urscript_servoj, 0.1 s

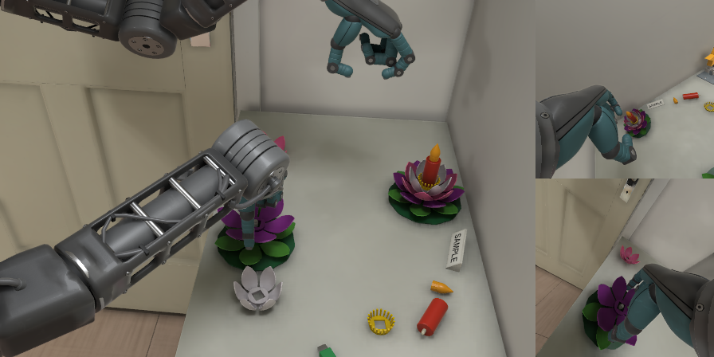R joints 70 22 -77 79 92 -60 -37, 553 35 57, 0 0 -100, 7 100 0, 57, tips 15 -2 124, 15 96 126, 6 44 68, -10 41 61. L joints 64 13 -30 76 26 -94 27, 703 146 245, 0 -6 -100, -100 -1 0, 25, tips 16 -19 107, 16 -75 107, 6 -43 74, -10 -40 66. Torso joints 286. Base. Camera 639 -572 647, -9 76 -64, 99 11 0
servoj([1.2168, 0.3797, -1.3521, 1.3769, 1.6029, -1.0486, -0.6435]) # right
rq_move(104) # right
set_thumb([0.015, -0.002, 0.124]) # right
set_index([0.015, 0.096, 0.126]) # right
set_middle([0.006, 0.044, 0.068]) # right
set_ring([-0.010, 0.041, 0.061]) # right
servoj([1.1177, 0.2322, -0.5233, 1.3330, 0.4547, -1.6324, 0.4747]) # left
rq_move(189) # left
set_thumb([0.016, -0.019, 0.107]) # left
set_index([0.016, -0.075, 0.107]) # left
set_middle([0.006, -0.043, 0.074]) # left
set_ring([-0.010, -0.040, 0.066]) # left
set_torso([0.286])
set_base([0.000, 0.000, 0.0000])

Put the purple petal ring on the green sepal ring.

servoj([1.1924, 0.3743, -1.3574, 1.3601, 1.5927, -1.0302, -0.6628]) # right
rq_move(143) # right
set_thumb([0.015, 0.000, 0.124]) # right
set_index([0.015, 0.094, 0.126]) # right
set_thumb([0.016, -0.020, 0.107]) # left
set_middle([0.006, -0.044, 0.074]) # left
set_ring([-0.010, -0.040, 0.065]) # left
